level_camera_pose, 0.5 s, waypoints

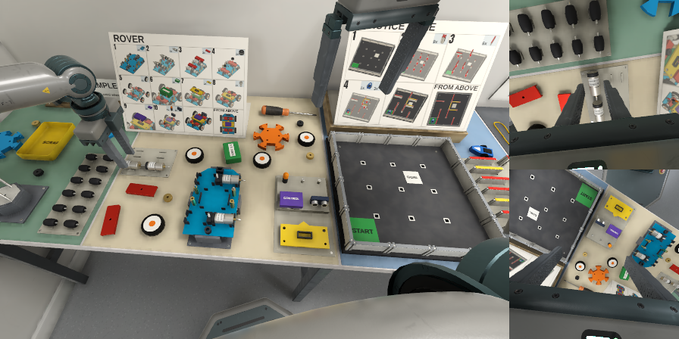R 178 260 369, 0 100 0, -96 0 -27, 128. L -377 537 445, 0 100 0, 8 0 100, 40. Base. Camera 587, 0 80 60, 100 0 0
R544565342500600500404500473128 L406634361500600500508500600040 B500500500

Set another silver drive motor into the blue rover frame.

L406642361500600500507500600040
